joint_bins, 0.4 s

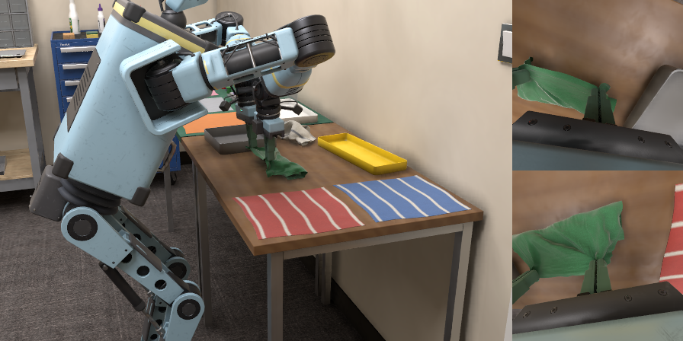R joints 140 22 -122 127 -93 56 -83, 372 -65 844, 6 9 -99, 9 -99 -8, 2. L joints 131 26 -113 130 -99 67 -70, 362 70 844, 8 -8 -99, -9 99 -9, 2. Torso joints 376. Base. Camera -146 -1612 1381, 28 90 -34, 95 -30 -1

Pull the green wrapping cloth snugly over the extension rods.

125 127 125 132 120 127 136 3 124 127 125 128 122 127 129 5 128 128 128 128
